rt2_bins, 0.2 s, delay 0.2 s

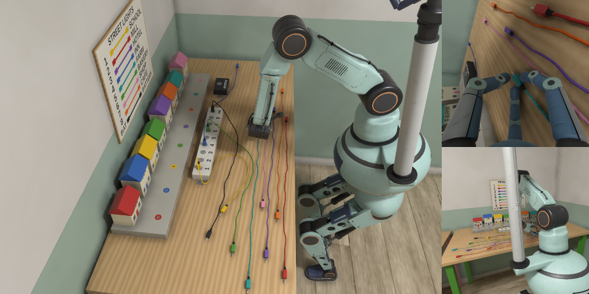R 351 -129 779, 3 -81 -58, -1 58 -81, 21, tips 0 -19 147, 17 8 147, -17 8 147. Base. Camera 329 1078 1790, 11 -71 -69, -99 -13 -2

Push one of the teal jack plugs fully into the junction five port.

0 128 128 127 128 128 128 244 128 130 128 127 127 128 129 127 128 128 128 128
